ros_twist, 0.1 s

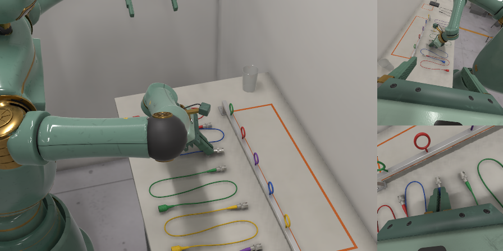R 559 -108 21, 57 -11 -81, -21 -98 -1, 5. L 490 195 285, 1 -82 -57, -100 -1 1, 110. Camera 277 -1067 997, 17 72 -67, 97 -25 -2

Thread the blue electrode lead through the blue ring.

right_twist: {linear: {x: -0.005, y: -0.111, z: 0.103}, angular: {x: 0.00, y: 0.01, z: 0.04}}
right_gripper: {position: 0.000}
left_twist: {linear: {x: 0.000, y: 0.000, z: 0.000}, angular: {x: 0.00, y: 0.00, z: 0.00}}
left_gripper: {position: 0.110}
